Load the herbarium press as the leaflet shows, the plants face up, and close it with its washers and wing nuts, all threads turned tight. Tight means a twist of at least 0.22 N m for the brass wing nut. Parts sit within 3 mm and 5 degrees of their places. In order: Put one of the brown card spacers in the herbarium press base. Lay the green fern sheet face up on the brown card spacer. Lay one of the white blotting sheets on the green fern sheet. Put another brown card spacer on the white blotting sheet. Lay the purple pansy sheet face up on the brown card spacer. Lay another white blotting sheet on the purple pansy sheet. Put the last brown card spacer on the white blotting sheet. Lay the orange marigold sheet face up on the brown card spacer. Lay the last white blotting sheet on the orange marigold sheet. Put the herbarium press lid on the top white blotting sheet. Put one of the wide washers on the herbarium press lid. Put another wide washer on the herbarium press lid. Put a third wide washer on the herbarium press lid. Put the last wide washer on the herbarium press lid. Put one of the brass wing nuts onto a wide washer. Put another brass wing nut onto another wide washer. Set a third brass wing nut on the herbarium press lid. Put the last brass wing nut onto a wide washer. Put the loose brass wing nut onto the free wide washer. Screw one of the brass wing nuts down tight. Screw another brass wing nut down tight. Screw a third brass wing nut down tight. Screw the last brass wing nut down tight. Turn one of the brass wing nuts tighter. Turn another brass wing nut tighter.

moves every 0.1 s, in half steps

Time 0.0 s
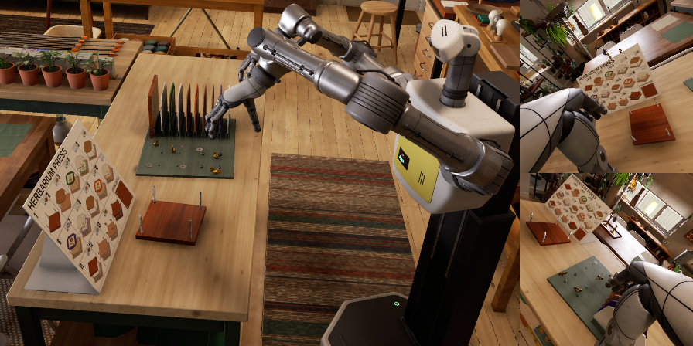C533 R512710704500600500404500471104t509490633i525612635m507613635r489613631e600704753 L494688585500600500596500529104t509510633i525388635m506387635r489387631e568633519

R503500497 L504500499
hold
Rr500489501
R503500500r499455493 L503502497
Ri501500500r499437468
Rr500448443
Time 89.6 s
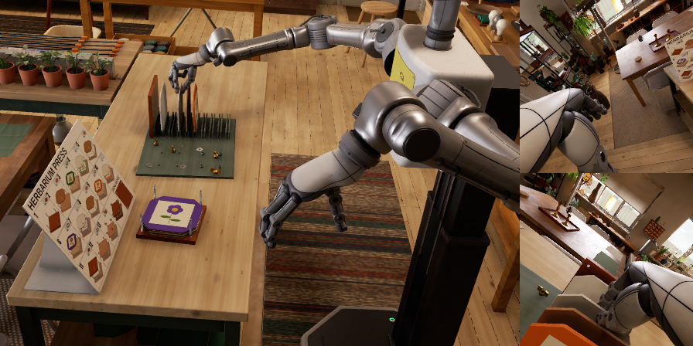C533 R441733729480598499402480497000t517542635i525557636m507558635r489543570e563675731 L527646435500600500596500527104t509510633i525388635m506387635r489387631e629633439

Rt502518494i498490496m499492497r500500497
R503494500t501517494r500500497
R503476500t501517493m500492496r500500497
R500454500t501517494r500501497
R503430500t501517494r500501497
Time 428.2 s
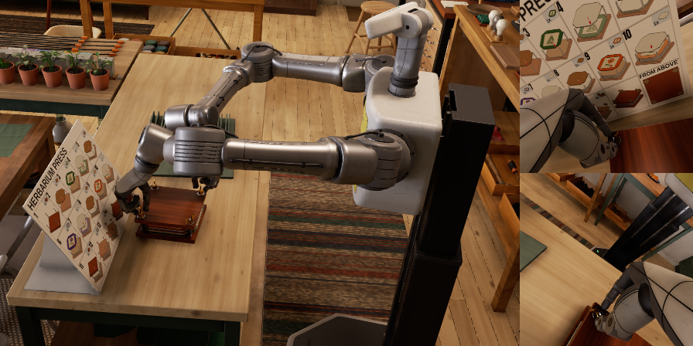C533 R471752609474597500597526497004t516536634i517565635m507547580r489544571e510680674 L431752578525596509592474528003t516464634i517435635m507453580r489456571e480659507

R506504500503488500500 L503502500
hold
R503500500
R501504499500528500500 L501504501499526499500
R500508497500576500500 L503508506500574500500e502502484
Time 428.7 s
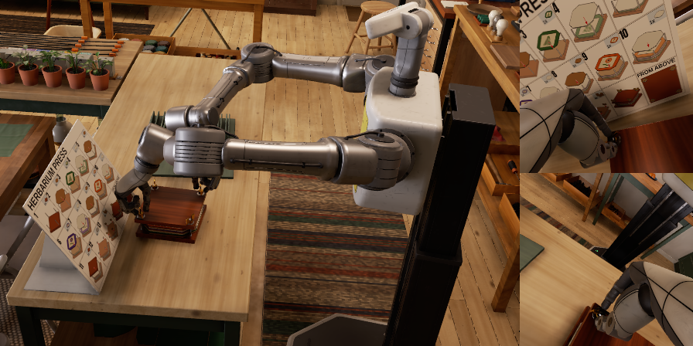C533 R471752609474597503596526491004t516536634i517565635m507547580r489544571e509680674 L431752578525597506594474523003t516464634i517435635m507453580r489456571e480660507

R499508496500608500500 L503510509500608500500e505504473
R500504494499616501500 L504504507500618500500e505498479
R499502496499612501500 L506502506501614501500e503496489
R499500499497606500500 L507500504503606500500
R497502500497602500500e523492542 L507500504503600500500i500501500
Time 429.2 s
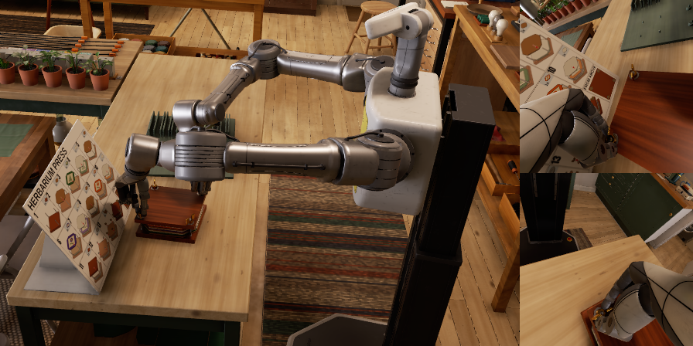C533 R470753608491596525533526409005t516535634i517566635m507547580r489544571e515682684 L431753579517596480561474426005t516464634i517433636m507453580r489456571e481659503

R497502500499598501500 L508500503503600500500t500500501e494532506
R497500500499598501500 L508500503500600500500e496560501
R497502503499604501500 L510500502500604500500i500502500e493562515
R497502503499612501500t500502500e518524522 L510502499501612499500e489552535
R498502504499618501500 L510502499500618497500e492546549
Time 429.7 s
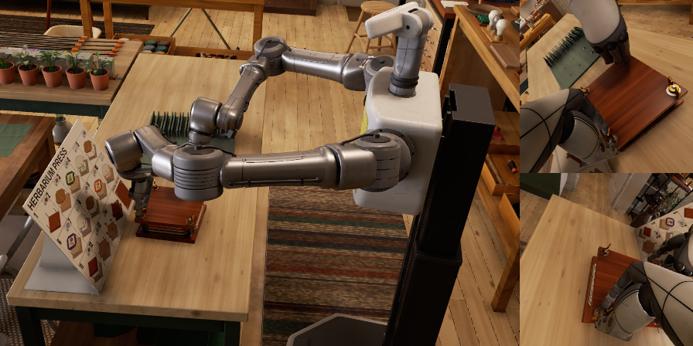C533 R470753609514596523451527417006t516535634i517566635m507547580r489544571e520682692 L431753579494597475481474405005t516464635i516433636m507453580r489456571e480670505

R497502506500618503500 L510502499499620499500t500500499i500503499e491536563
R500502506501618501500 L510502496499620499500e494528566
R500502506501618501500i499499500 L509500495499618499500e495520568
R501502504501618501500t500502499 L507502493499618499500i500503499e497510566
R503502506501618501500 L507502493499618499500e499502559
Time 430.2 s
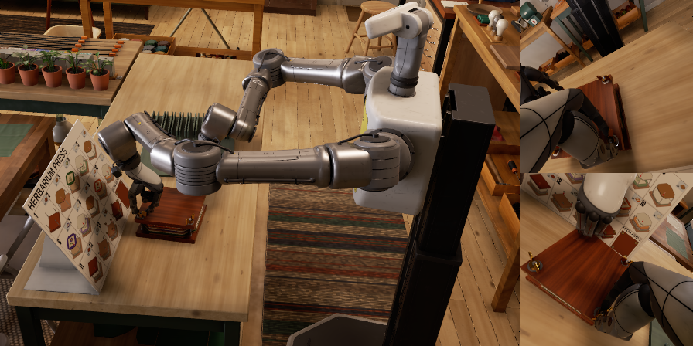C533 R470753609526596494405526518005t516535635i517566636m507547580r489544571e520691690 L432753578474597498404474486005t516465634i517435635m507453580r489456571e478677519

R504502507501618501500 L504500493497620500500e500504547
R507502504503616500500t501503499e476518451 L502500493497616500500e502500534
R504496502503548500500e482480478 L503494497497548500500t500498500
R499488496503452500500t501504499 L506488503497452500500t500497500i500501500
R497480494503398500500 L506482506499396501500
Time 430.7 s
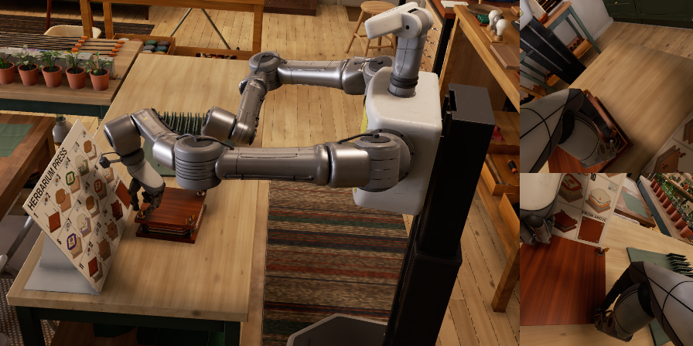C533 R469752609521597485421526555005t516536634i517565636m507547580r489544571e517692685 L432752578475597507407474526004t516465634i517436635m507453580r489456571e478676523

R500478494500382500500 L504480507500382500500i500499500e501486472
R502478493500380500500t500499501e519466540 L501478507501382499500t500501500e504480463
R504478493500380500500 L500478506500382500500i500498500e503480453
R506484492499380501500t500498501e508478517 L497486503500380500500e504478446
R504492493497380500500e504468510 L496494501503380500500e508474448
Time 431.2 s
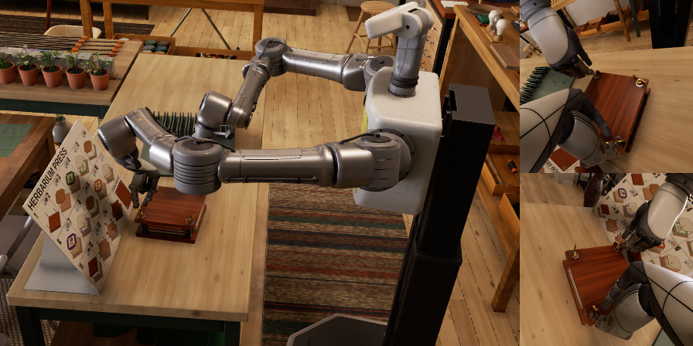C533 R470747609523596514416526453004t516536634i517565636m507547580r489544571e521683693 L432747579483596480436473428004t516464634i517435635m507453580r489456571e479671511

R507498496497380500500 L496498501503382500500
R507498496497382500500 L496498501501382501500
R509500497499386501500 L497500500501384501500e509458469
R507500499500388500500 L499500499503390503500
R508500500499390499500 L499502499501392501500
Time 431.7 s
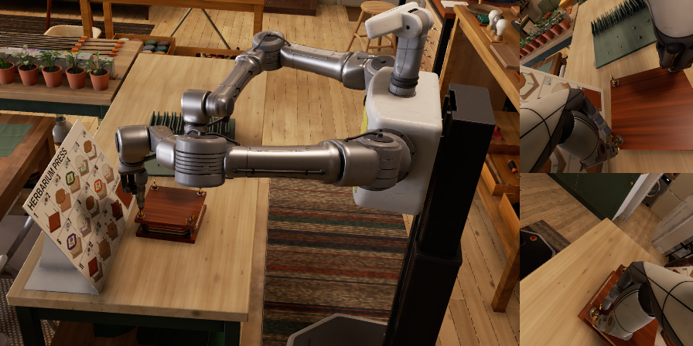C533 R470747609496596526512526404004t516536635i517565636m507547580r489544571e518677690 L431746579512596476544473414004t516464634i517435635m507453580r489456571e481660501

R510500499499392499500 L500502497501392501500
R508504500500390500500 L499504496501392501500e500484508
R507512502501386499500 L500514494501388501500
R507520504501382499500 L502522496500384503500
R506526506501380499500e476508446 L503528494499382501500e489520541
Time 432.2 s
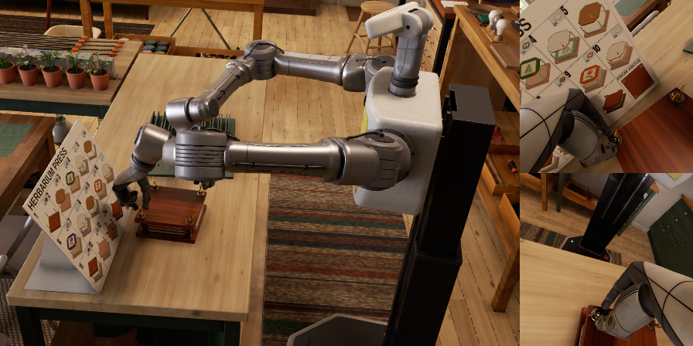C533 R471750609475597509590526465004t516536635i517565636m507547580r489544571e512680679 L431750578526596500596474497004t516464634i517435635m507453580r489456571e481658503

R506524506501400499500e480502456 L503524494499400501500e490512542
R504512502501446499500 L504514499499446501500
L504504502
R503502500501498501500
hold
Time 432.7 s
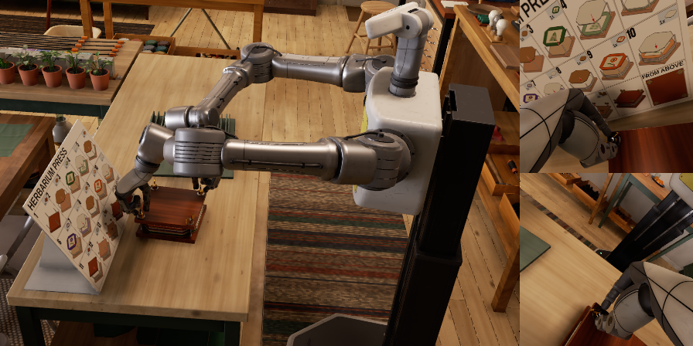C533 R471752609474597500597526498004t516536635i517565636m507547580r489544571e509680673 L431752578524597509592474530004t516464634i517435635m507453580r489456571e480660508

R503502500500500500500
R503502500500518500500 L501502501500518500500
R502506496500564500500 L503508503500564500500
R500510494500602500500e515510530 L504510504500602500500e505502473
R499506496500616500500e519504540 L504506507500616500500e505496479
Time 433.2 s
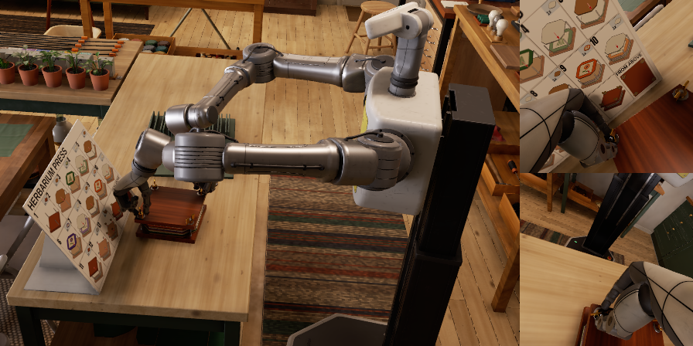C533 R471754609478596515582526449004t516536635i517565636m507547580r489544571e511682677 L431753578526596494594474479005t516464634i517434635m507453580r489456571e481660504

R497502497499616501500 L504502507501616501500e503494489
R497500497499610501500 L508500506501612501500i500501500e500500497
R497500500497606500500 L507500504500606500500
R497502500497604500500 L508502503501602499500i500502500
R496502501499602501500 L508500503501602499500t500499500e496552504
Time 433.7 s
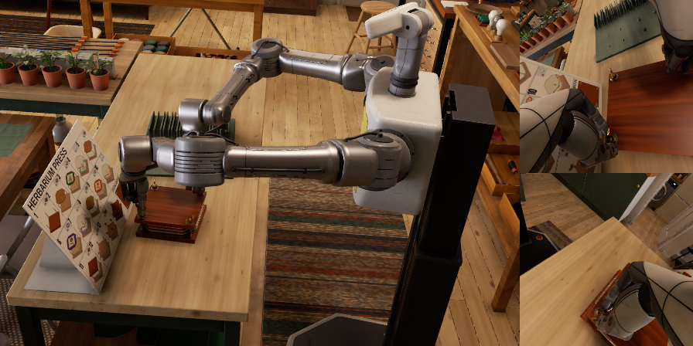C533 R470754608501596526499526404005t516535635i517566636m507547580r489544571e517682688 L431753579508597475531474409006t516465634i516433636m507453580r489456571e481662502

R496502501500606503500t500501499i500499500 L510500502501608499500i500503500e494572511
R497502503500614503500 L510502499500616500500e492558532
R498502504499618501500e511510514 L510502499500618500500i500503499e490540554
R500502506499618501500e510538504 L510502499500618500500e490530562
R500500506500618503500 L509502495500618500500e491524569
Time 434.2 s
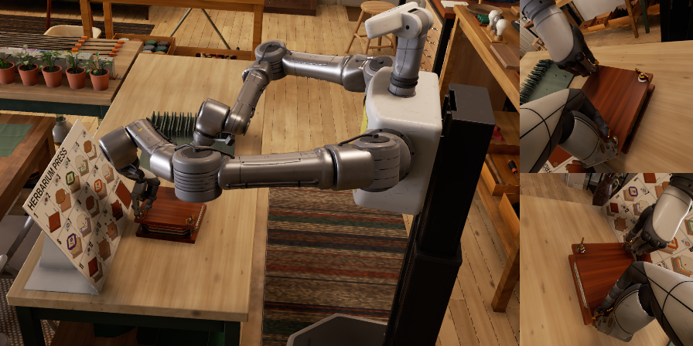C533 R470754609524596512414526456005t516535634i517566636m507547580r489544571e521686693 L432753579482597482433475430005t516465635i517435636m507453580r489456571e479675510

R500502506501618501500 L507500493499618501500e493514571
R503502506501618501500t500502500i500499499 L504500493499618501500e495512568
R503502506501618501500 L503500492497618500500e500510558
R506502506501618499500 L502500493497618503500t501497499e499500548
R507500504501614499500e474514450 L499500493497616503500
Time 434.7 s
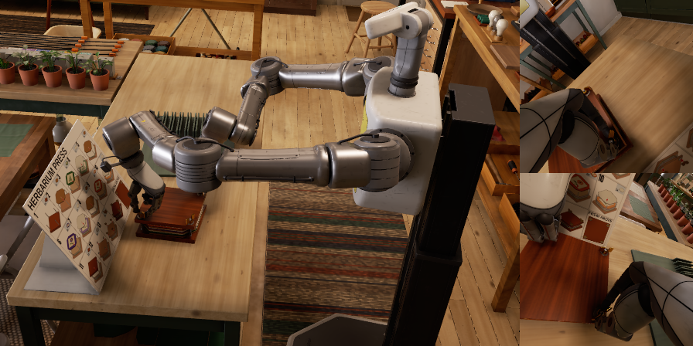C533 R470754610521596483423527558005t516535635i517565635m507547580r489544571e518696686 L432753578476597509408474528005t516466635i517436635m507453580r489456571e478677522

R504496502503546500500t501503499e481478477 L500496497497548503500i500499500
R499488496503452500500 L504488504497452503500t501496499
R499482493501398499500t501503499 L504480507499398501500
R502478493500382500500i500501501 L503478506500384500500e498488477
R503480494500380500500t500500501 L498478504500382500500t500501500e501480463
